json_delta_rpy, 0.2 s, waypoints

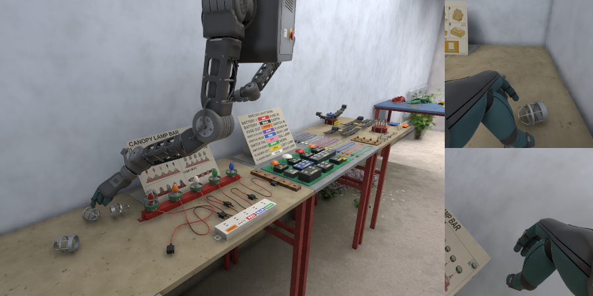R 318 -272 326, 57 10 -82, 80 15 58, 42, tips 15 18 124, 24 75 126, 6 75 125, -10 40 66. L 513 339 87, 55 -7 -83, -12 -99 0, 46, tips 15 -5 125, 15 -89 126, 6 -43 74, -10 -40 66. Base. Camera -251 978 588, 37 -87 -32, -92 -38 -2

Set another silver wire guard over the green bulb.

{"right": {"position": {"x": 0.0, "y": 0.0, "z": -0.3}, "grip": 0.43, "thumb": {"thumb_x": -0.3, "thumb_y": -0.4, "thumb_z": 0.0}, "ring": {"ring_x": 0.0, "ring_y": 0.1, "ring_z": -0.2}}, "left": {"position": {"x": 12.8, "y": 13.3, "z": -10.0}, "rotation": {"roll": 0.0, "pitch": 0.0, "yaw": 0.5}, "grip": 0.47, "thumb": {"thumb_x": 0.6, "thumb_y": -0.5, "thumb_z": 0.0}, "middle": {"middle_x": 0.0, "middle_y": -0.4, "middle_z": -0.1}, "ring": {"ring_x": 0.0, "ring_y": 0.0, "ring_z": -0.7}}, "base": {"forward": 0.0, "left": 0.1, "turn_left": 0.0}}
